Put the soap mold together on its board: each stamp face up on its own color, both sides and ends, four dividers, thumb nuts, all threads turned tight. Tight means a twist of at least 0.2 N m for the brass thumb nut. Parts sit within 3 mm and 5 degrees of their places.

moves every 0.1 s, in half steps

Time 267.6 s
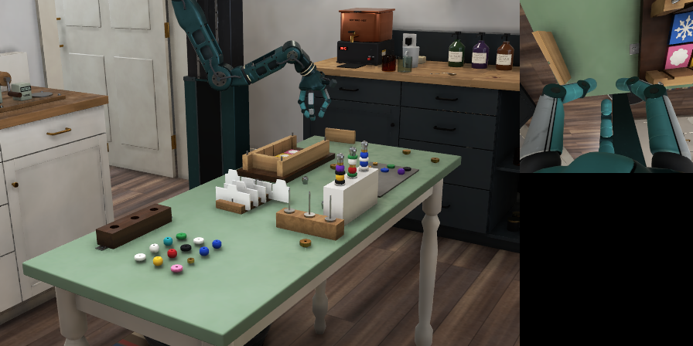C518 R547635829505600501405505470035t500474652i522513653m478513652e463600829

B466501483
R496500493 B472501487
B479501489
B485501492
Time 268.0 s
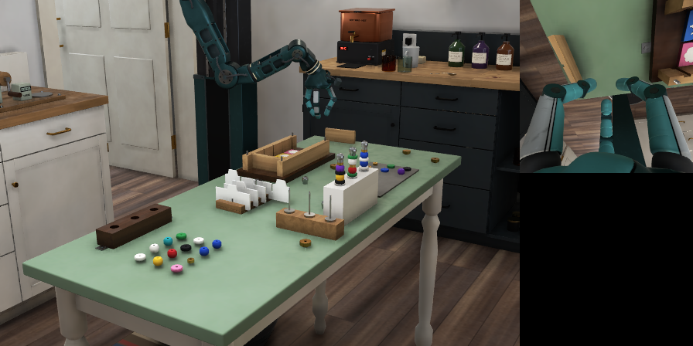C518 R553634835505600501403505475035t500474652i522513653m478513652e469600839

B492501496
R496502498
B501501503
B503501509
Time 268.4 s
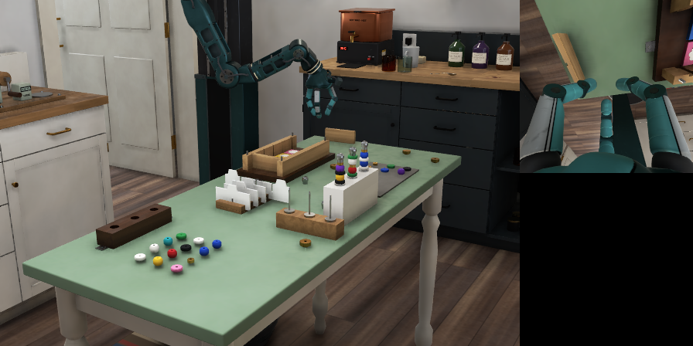C518 R554634837505600500404505474035t500474652i522513653m478513652e470600840

B505501516
B507501523
B509501529
B511501535
